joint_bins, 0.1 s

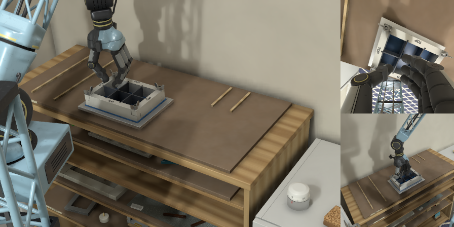R joints 27 37 30 114 -33 38 115, 650 -39 123, -1 -3 -100, 0 -100 3, 19, tips 0 -23 175, 30 19 178, 0 20 178, -30 20 178. Torso joints 630. Camera -851 -687 1010, 80 25 -54, 25 -97 -6

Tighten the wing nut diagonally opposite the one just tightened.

138 131 135 126 121 130 100 33 128 128 128 128 128 128 128 128 128 128 128 128 128
